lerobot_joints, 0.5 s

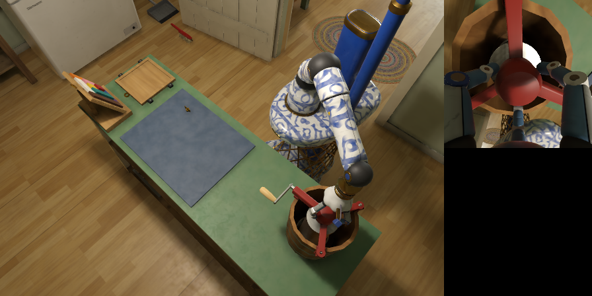R joints -43 33 27 82 -25 64 154, 357 458 271, 18 3 -98, 19 -98 0, 65, tips 0 -41 146, 36 20 146, -34 20 146. Torso joints 577. Base. Camera 794 578 1333, -23 -43 -87, -84 54 -4
{"j1.pos": -42.9, "j2.pos": 32.7, "j3.pos": 26.6, "j4.pos": 82.0, "j5.pos": -25.1, "j6.pos": 63.9, "j7.pos": 154.4, "grip.pos": 46, "thumb_x.pos": 0.0, "thumb_y.pos": -41.5, "thumb_z.pos": 146.1, "index_x.pos": 36.0, "index_y.pos": 20.2, "index_z.pos": 146.5, "middle_x.pos": -33.6, "middle_y.pos": 19.9, "middle_z.pos": 146.4, "t1.pos": 577.0, "forward.pos": 0.0, "left.pos": 0.0, "turn_left.pos": 0.0}

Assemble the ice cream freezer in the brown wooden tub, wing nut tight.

{"j1.pos": -42.9, "j2.pos": 32.5, "j3.pos": 26.6, "j4.pos": 82.0, "j5.pos": -24.9, "j6.pos": 64.1, "j7.pos": 154.4, "grip.pos": 60, "thumb_x.pos": 0.0, "thumb_y.pos": -51.1, "thumb_z.pos": 146.1, "index_x.pos": 43.8, "index_y.pos": 25.0, "index_z.pos": 146.5, "middle_x.pos": -42.4, "middle_y.pos": 25.2, "middle_z.pos": 146.4, "t1.pos": 577.0, "forward.pos": 0.0, "left.pos": 0.0, "turn_left.pos": 0.0}
